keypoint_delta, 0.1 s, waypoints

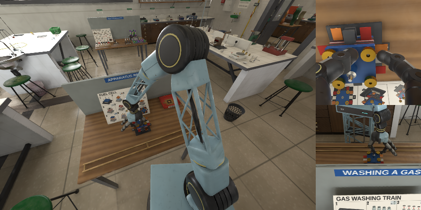R -170 751 484, 0 100 1, -97 0 -23, 30, tips 0 -29 176, 30 122 160, 0 24 178, -30 121 160. Camera 1644, 0 73 69, 100 0 0

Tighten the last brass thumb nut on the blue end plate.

R500500500484500510514500491t500506500i500503497m500495500r500504497
